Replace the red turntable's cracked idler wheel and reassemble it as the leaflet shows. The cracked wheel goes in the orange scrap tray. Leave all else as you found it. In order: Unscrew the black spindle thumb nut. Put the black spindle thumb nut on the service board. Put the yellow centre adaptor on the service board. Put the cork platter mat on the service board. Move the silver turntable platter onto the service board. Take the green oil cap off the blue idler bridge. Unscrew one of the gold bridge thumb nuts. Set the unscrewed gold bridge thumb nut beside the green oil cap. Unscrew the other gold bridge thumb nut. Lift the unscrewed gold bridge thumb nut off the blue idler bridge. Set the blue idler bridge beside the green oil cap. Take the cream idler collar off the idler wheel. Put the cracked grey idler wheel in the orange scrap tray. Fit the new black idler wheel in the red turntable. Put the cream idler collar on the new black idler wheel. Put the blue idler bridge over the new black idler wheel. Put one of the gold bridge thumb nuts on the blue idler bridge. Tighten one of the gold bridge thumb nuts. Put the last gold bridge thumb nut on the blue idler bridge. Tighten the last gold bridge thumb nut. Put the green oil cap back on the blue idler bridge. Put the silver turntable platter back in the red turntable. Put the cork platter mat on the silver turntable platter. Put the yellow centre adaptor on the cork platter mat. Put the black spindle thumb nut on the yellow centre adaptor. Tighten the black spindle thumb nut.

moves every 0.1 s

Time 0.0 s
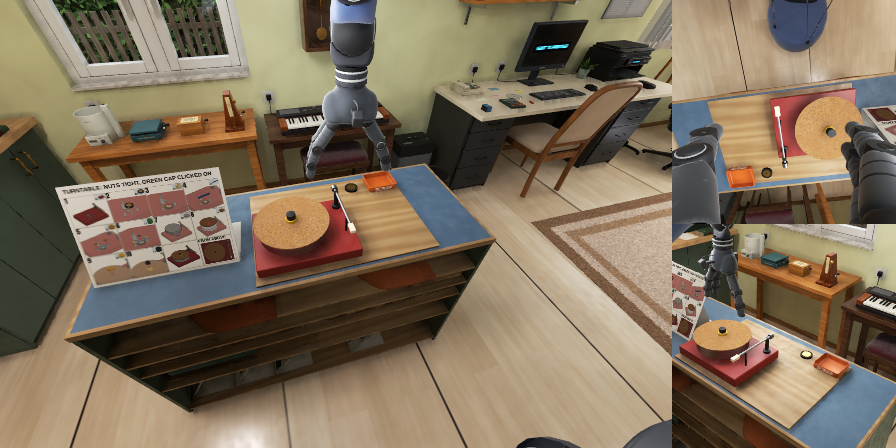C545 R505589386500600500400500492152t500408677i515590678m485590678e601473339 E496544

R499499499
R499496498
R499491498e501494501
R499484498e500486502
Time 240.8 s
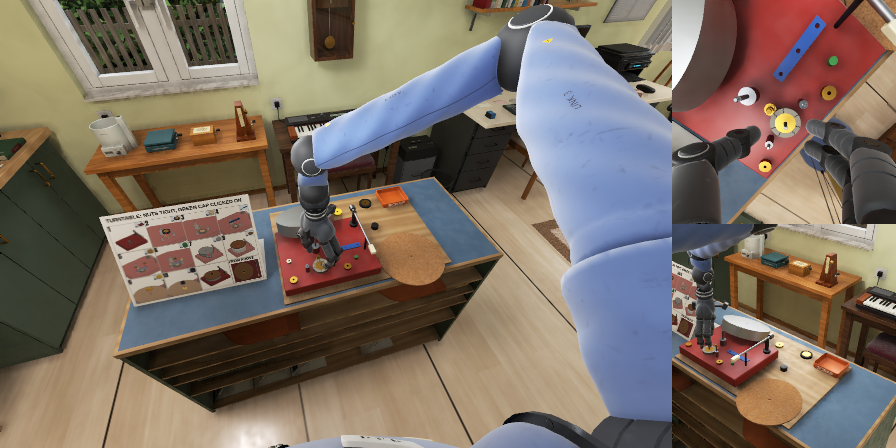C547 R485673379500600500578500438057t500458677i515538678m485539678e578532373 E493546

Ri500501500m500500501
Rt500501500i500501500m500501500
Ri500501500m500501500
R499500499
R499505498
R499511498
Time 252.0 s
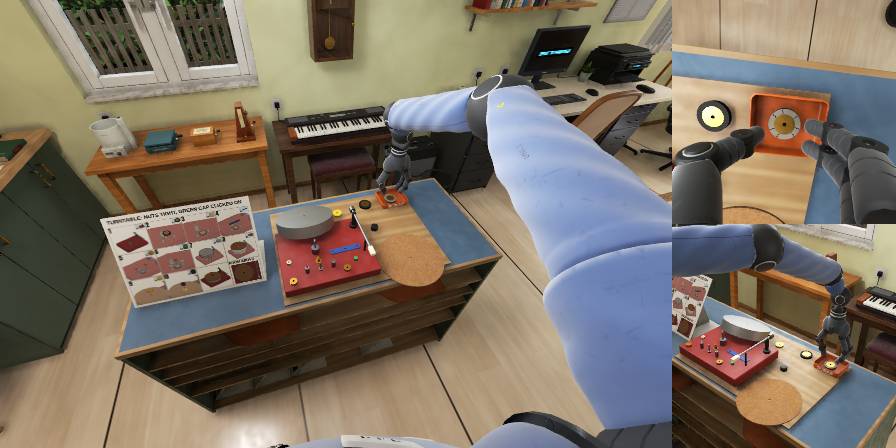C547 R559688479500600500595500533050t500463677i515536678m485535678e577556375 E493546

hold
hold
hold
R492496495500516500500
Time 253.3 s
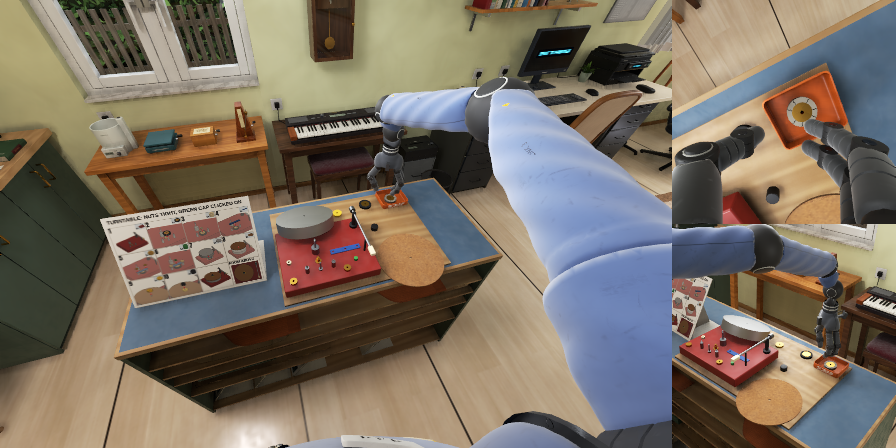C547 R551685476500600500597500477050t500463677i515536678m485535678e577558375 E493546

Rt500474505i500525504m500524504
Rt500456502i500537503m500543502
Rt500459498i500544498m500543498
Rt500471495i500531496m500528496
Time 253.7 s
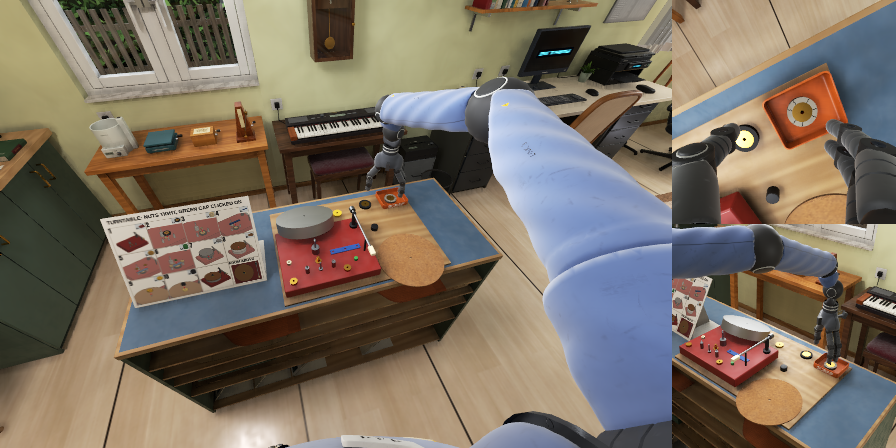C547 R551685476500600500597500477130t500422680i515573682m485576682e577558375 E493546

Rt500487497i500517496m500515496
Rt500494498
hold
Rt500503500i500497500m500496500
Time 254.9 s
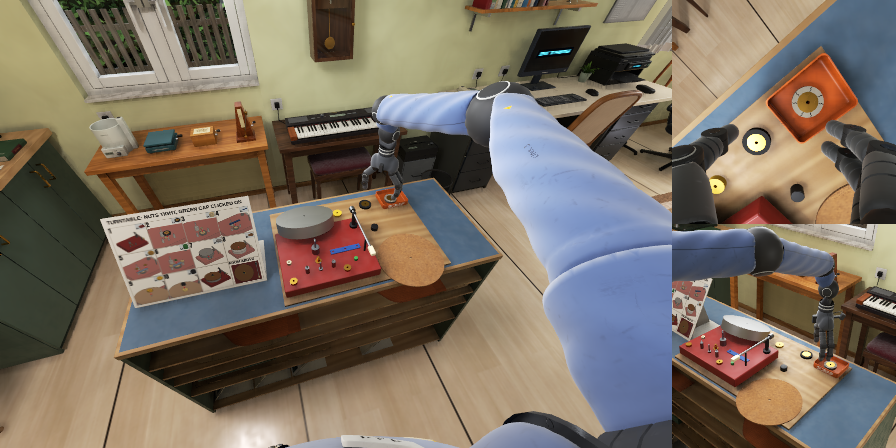C547 R546686474500600500589500453109t500430677i515562678m485560678e577560375 E493546

R490500496500512500500t500508499i500488500m500487500
R492500496500512500500t500508500i500488500m500488497
R491500495500511500500t500509500i500488495m500488492
R492499495500511500500t500510500i500488489m500492492
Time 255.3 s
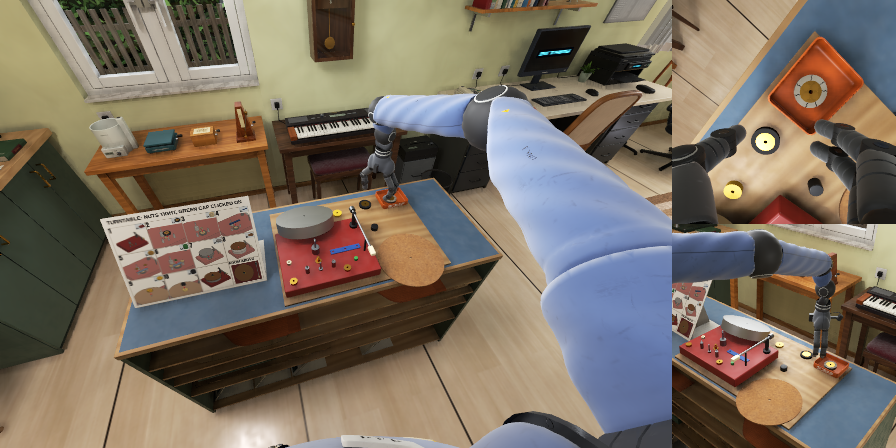C547 R542687473500600500579500439083t500440677i515547677m485544674e577562375 E493546

R492500495500511500500t500510500i500494493m500495493
R492500496500511500500t500510498i500496492m500496492
R491500496500512500500t500512491i500496493m500496493
R491500496500512500500t500512486
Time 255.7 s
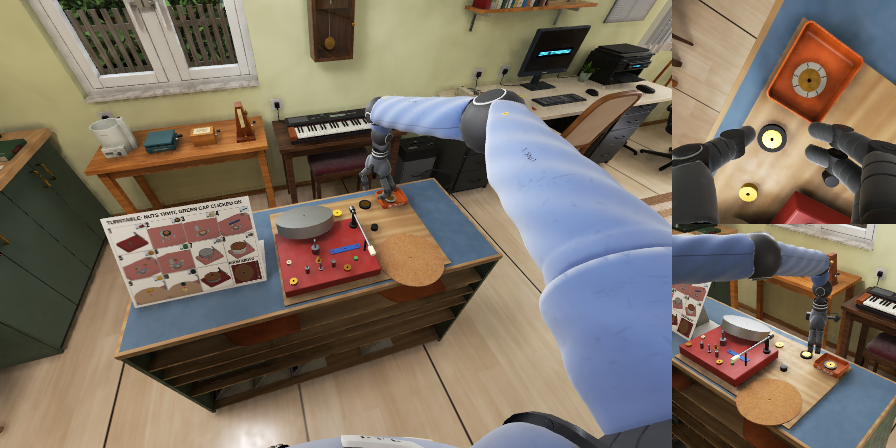C547 R539687473500600500568500426061t500454674i515538665m485537664e576563375 E493546

R492500495500511500500t500508493i500499499m500499499
R492500495500511500500t500502502i500497499m500497499
R492499496500511500500t500499501i500500499m500501500
R491500496500511499500t500501495i500501500m500501500
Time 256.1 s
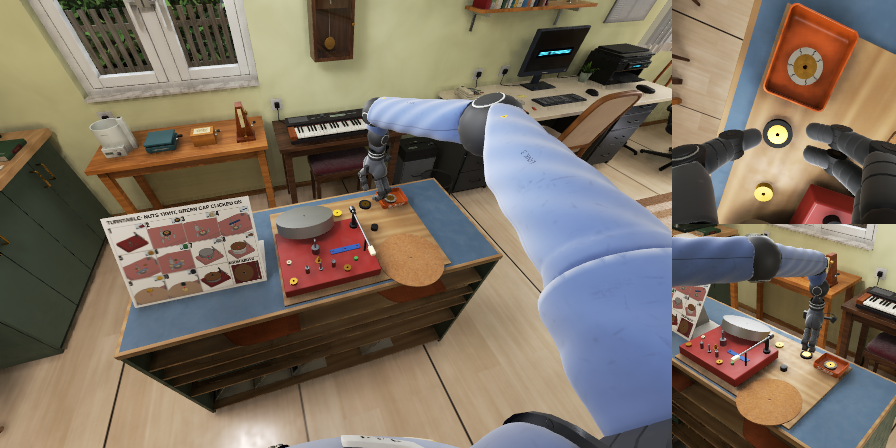C547 R536688471500600500556500417051t500461668i515535663m485535662e575565375 E493546

R491500496500511500500t500502497i500499499m500499500
R491500495500512500500t500500498i500501500m500501500
R492500495500512500500t500500498
R492500495500511500500i500501500m500501500
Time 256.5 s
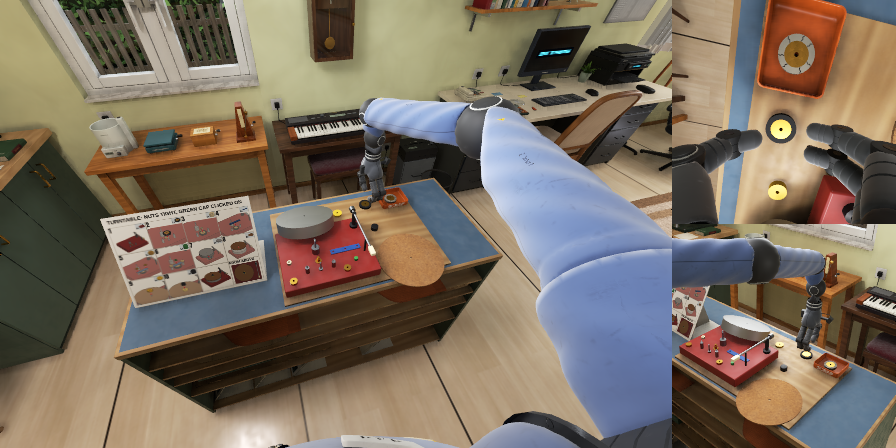C547 R533689470500600500539500408051t500462663i515536662m485536662e575567375 E493546

R492499496500509500500t500500498
R494499497500508500500t500500499
hold
hold
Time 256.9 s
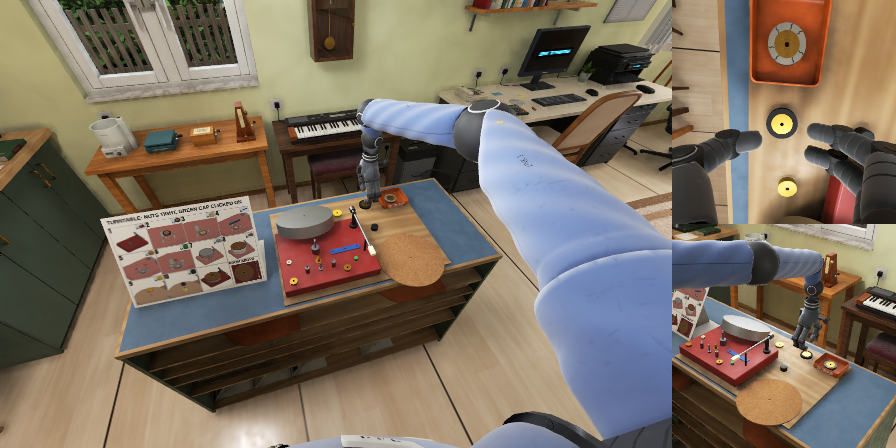C547 R531689470500600499529500404051t500463661i515536662m485536662e574568375 E493546

R499498498
hold
R499499498
R499505499
R498513499
R498520500
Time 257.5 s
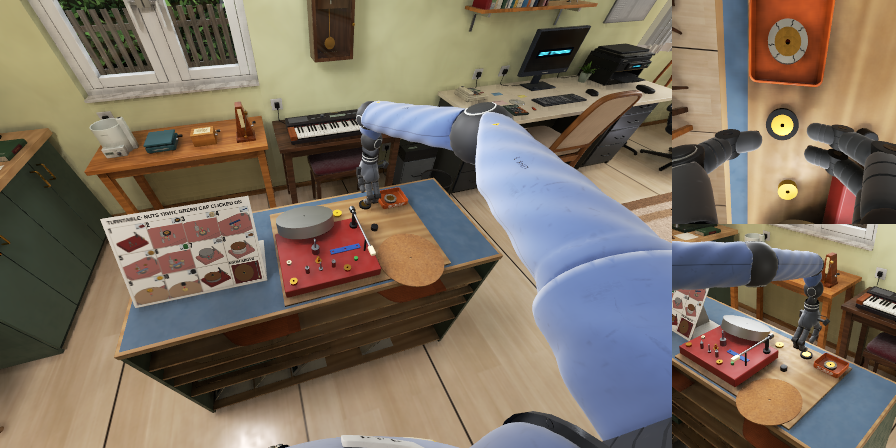C547 R530691470499600499529500404051t500462661i515536662m485536662e572570375 E493546

R499523501
R499522500501500499500
R499519499
R500512498
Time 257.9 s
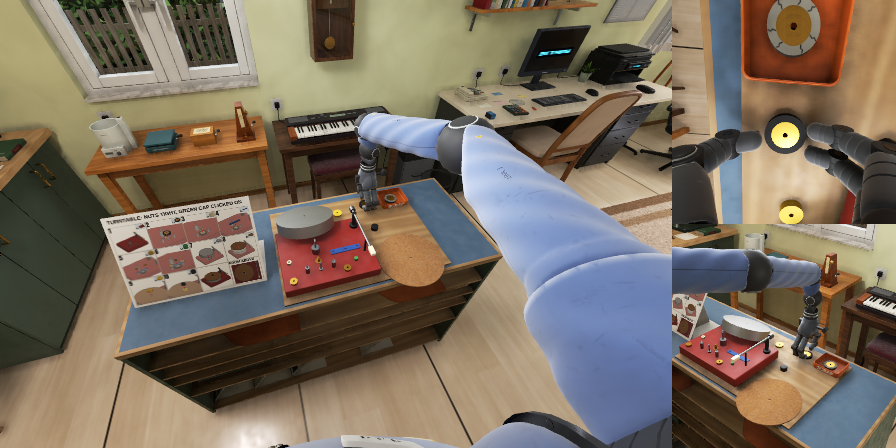C547 R530702471500600499529499404051t500462661i515536662m485536662e567577374 E493546

R500506498
R499502498
R499500497
hold
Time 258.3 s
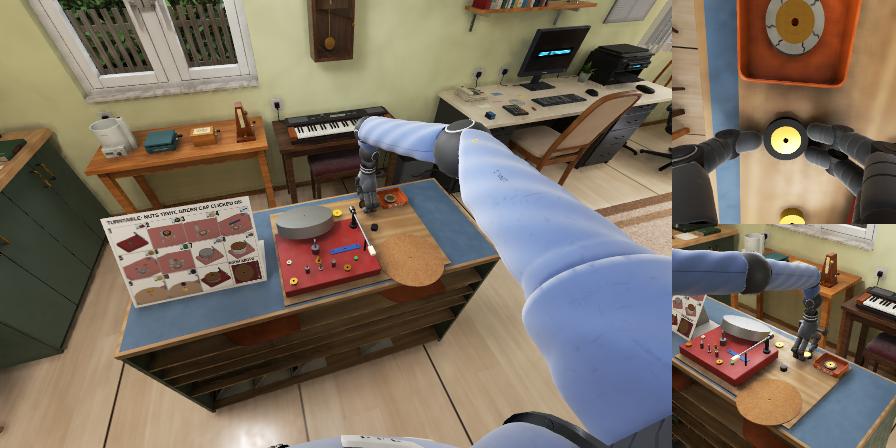C547 R530704471500600500529500404051t500463661i515536662m485536662e566578374 E493546

hold
Rt500504498i500496498m500496498
Rt500505498i500495498m500495498
hold
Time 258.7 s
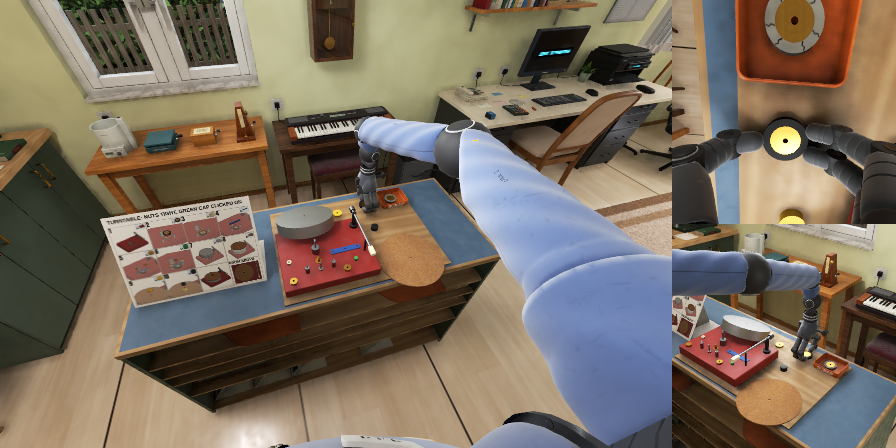C547 R530704471500600500529500404046t500465659i515534661m485534661e566578374 E493546

Rt500499500i500500501m500501500
Rt500501500i500499500m500499500
Rt500503500i500498500
R500499498i500498499
R500500498t500503499m500498499
Ri500497499
hold
Rt500503498i500497498
Rm500498499
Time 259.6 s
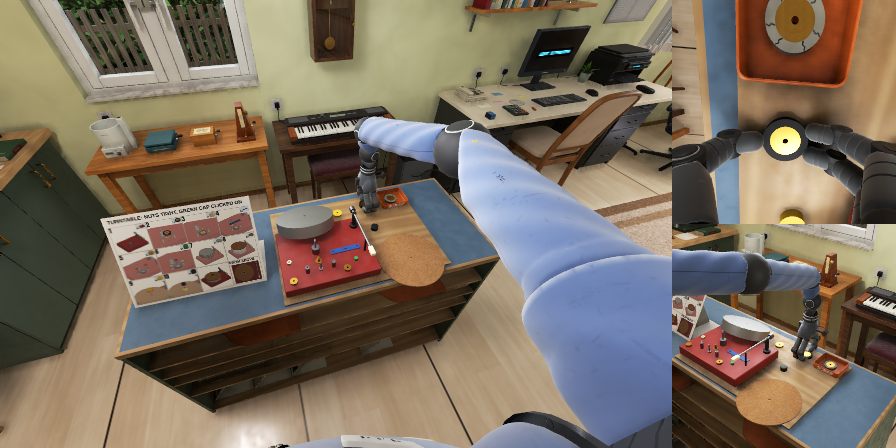C547 R530704471500600500529500404046t500465659i515534660m485533660e566578374 E493546

hold
hold
R499494498
R499489497
R498477495
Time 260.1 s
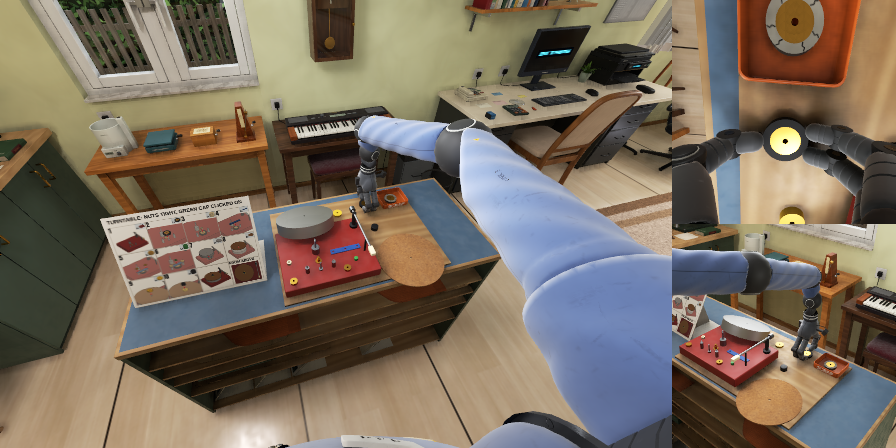C547 R530703471500600500529500404046t500465659i515534660m485533660e567577374 E493546

R497466491500498500500
R493453484500496500500
R489447477500495500500e523461501
R487443474500494500500e521455500
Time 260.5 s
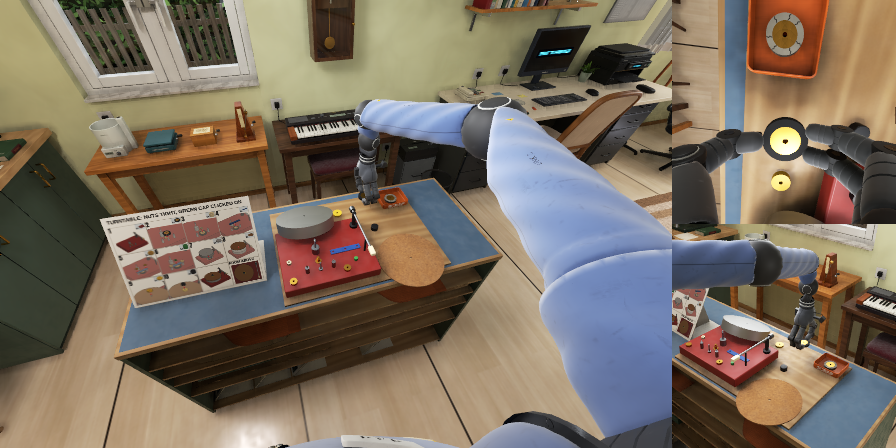C547 R527686465500600501533501406046t500465659i515534660m485533660e579564374 E493546

R485445471499493501500
R482456464498492500500e513461497
R478468455498491500500e513468496
R474482448498491500500e512481496
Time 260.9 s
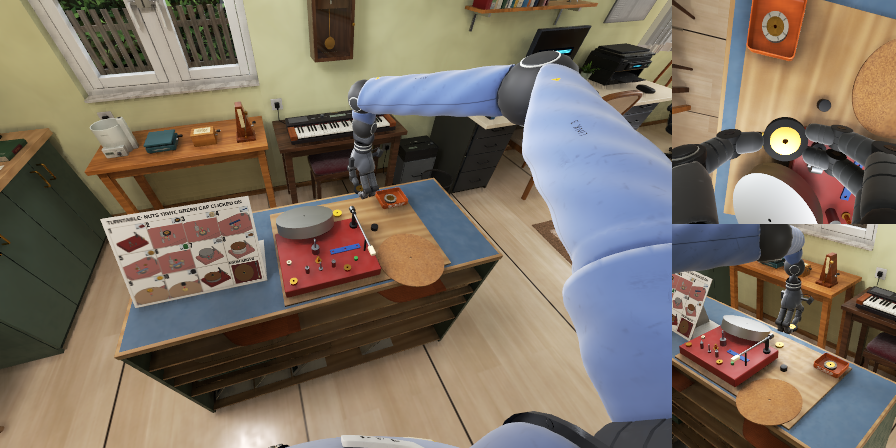C547 R520667451500600501544501410046t500465659i515534660m485533660e589546372 E493546

R473493445499492500500e506482497
R471498443499491500500e502484498
R472498444498491500500e501492499
R472499443498492501500e502497499
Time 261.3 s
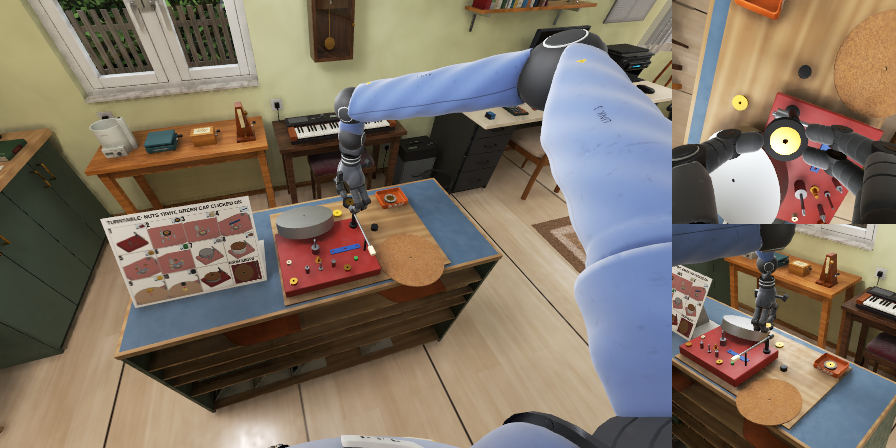C547 R509665428501600501555501416046t500465659i515534660m485533660e593539371 E493546

R472499444499492501500e500501500
R472499443499492500500e497501501
R472500443499491500500e493502502
R471500443499491500500e490501503
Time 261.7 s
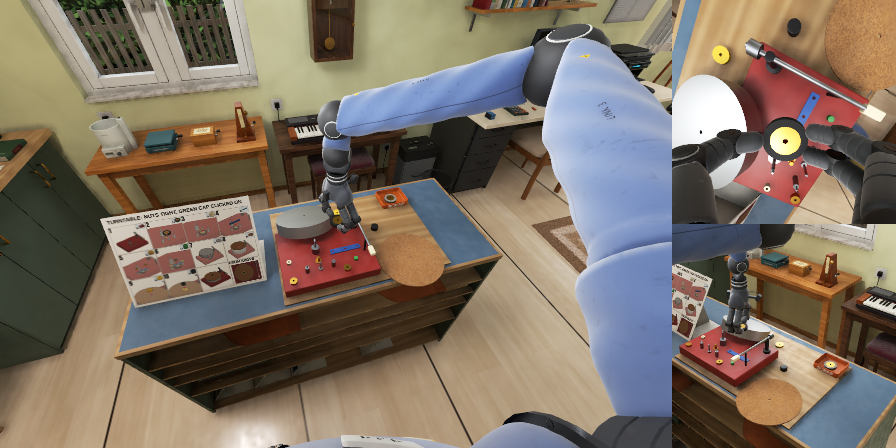C547 R498665404500600501564501424046t500465659i515534660m485533660e592537371 E493546

R472502445498492500500
R474513447498491500500
R478527454499490500500
R484533467499491500500
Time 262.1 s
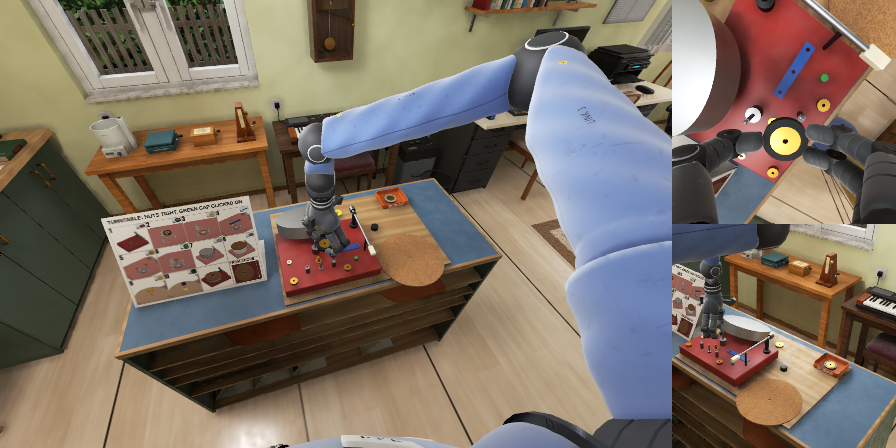C547 R489669386500600500573500431046t500465659i515534660m485533660e586542373 E493546

R489533479499493500500
R495520491
R498507496500498500500
hold
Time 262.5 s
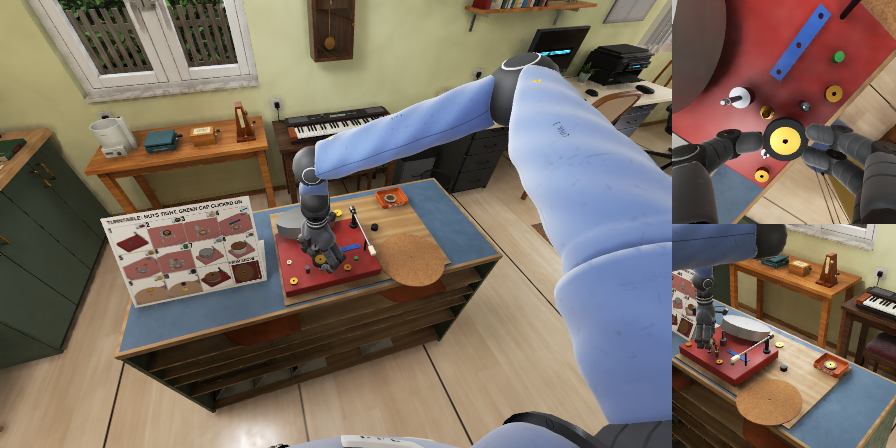C547 R485681378500600500578500438046t500465659i515534660m485533660e582548374 E493546

R499498498
hold
hold
R499499500
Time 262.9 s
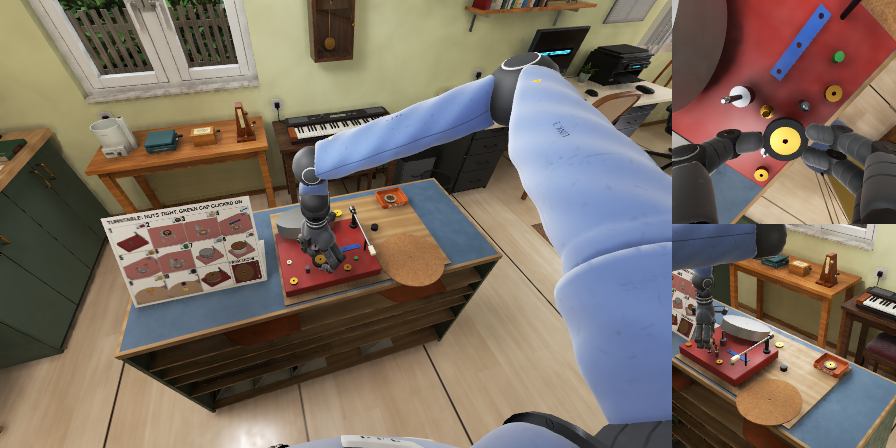C547 R485680378500600500578500438046t500465659i515534660m485533660e582548374 E493546

R499499500
R499499500
hold
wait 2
R499500499
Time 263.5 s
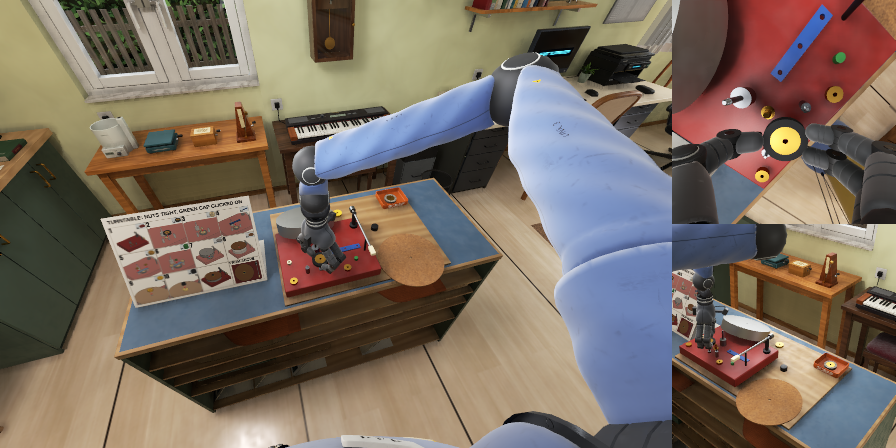C547 R485681379500600500578500438046t500465659i515534660m485533660e582548374 E493546

R499502499
R499504498e499503500
R499505498e499503501
R499505499e500504500
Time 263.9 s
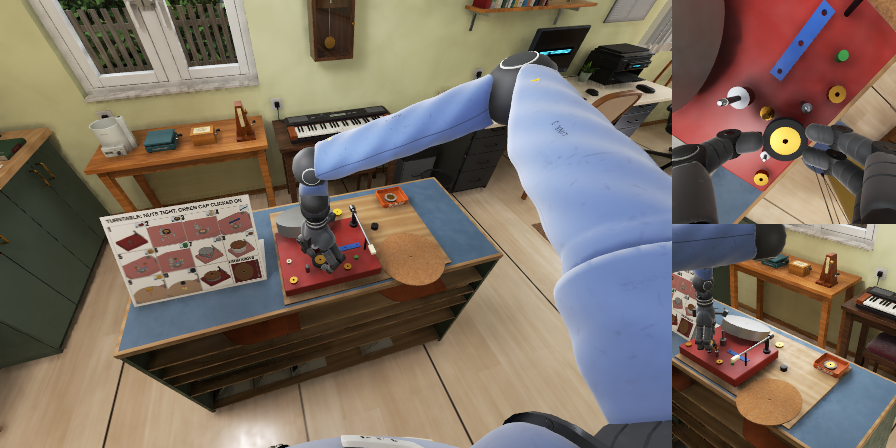C547 R485682378500600500578500438046t500465659i515534660m485533660e581549374 E493546

R499503500
R499507498
R499494500
hold
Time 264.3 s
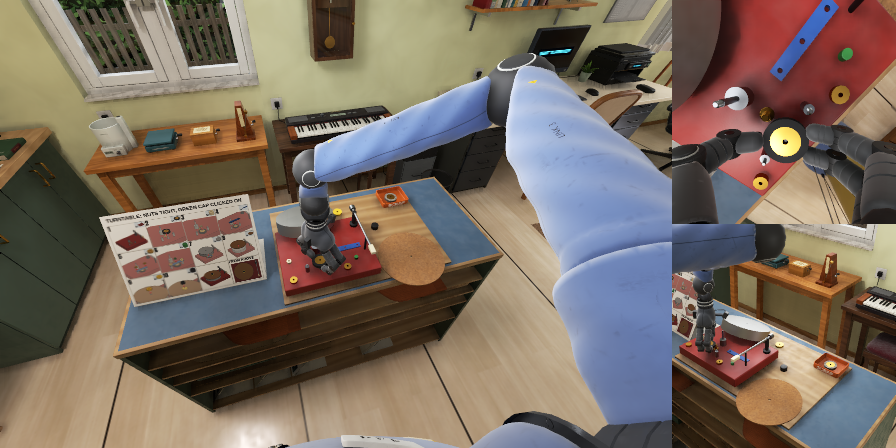C547 R484683379500600500578500438046t500465659i515534659m485533660e581548375 E493546

R499495499
hold
hold
hold
Ri500498500m500497499
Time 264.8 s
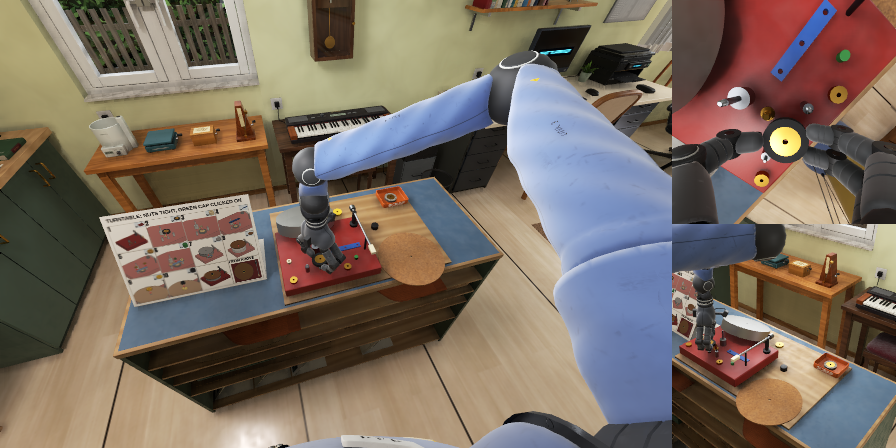C547 R484681379500600500578500438046t500465659i515534659m485533660e581548374 E493546

R500499499
hold
R500500498
hold
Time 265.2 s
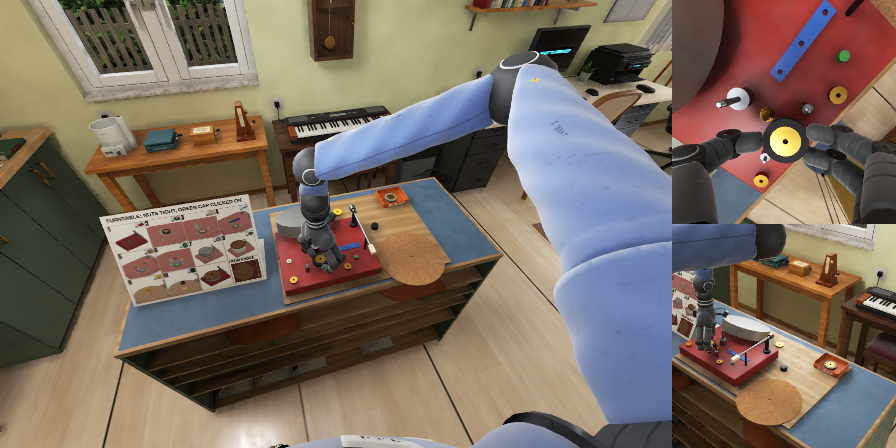C547 R485682379500600500578500438046t500465659i515534660m485533660e581548374 E493546

R499500497
hold
R498499498
R498499499
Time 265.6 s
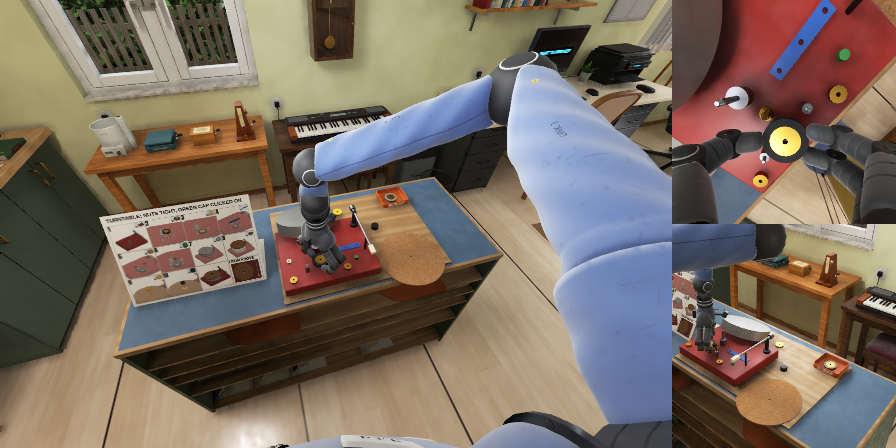C547 R485682378500600500578500438046t500465658i515534660m485533660e581548374 E493546

R498500499
R498499500
R499499500
hold
